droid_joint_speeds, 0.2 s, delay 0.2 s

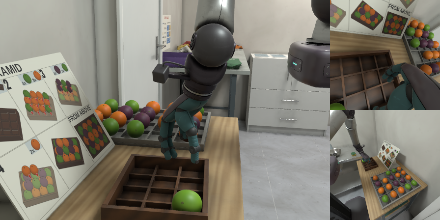R joints -19 56 35 106 104 -54 -32, 393 272 926, -18 16 -97, 71 -67 -24, 65, tips 15 7 125, 24 86 125, 7 87 125, -10 40 65, -21 39 60. Torso joints 830. Base. Camera 306 929 1205, 18 -95 -27, -98 -19 1

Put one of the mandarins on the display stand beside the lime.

[0.24, -0.22, -0.26, 0.43, -0.43, 0.17, 0.26, 0.32, 0.000, 0.000, 0.000, 0.000, 0.000, 0.000, 0.000, 0.000, 0.000, 0.000, 0.000, 0.000, 0.000, 0.000, 0.000, 0.000, 0.000, 0.000, 0.00]
